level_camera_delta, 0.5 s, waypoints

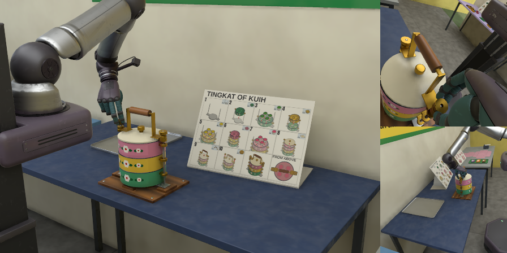R -242 444 1512, 17 98 0, 3 0 -100, 20, tips 14 29 125, 24 63 126, 6 65 125, -10 43 56, -22 42 51. Base. Camera 659, 0 30 95, 100 1 0

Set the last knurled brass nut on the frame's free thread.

R499504501500602500485t501514496i499493498m500494498r500500500l501499501 B500500500
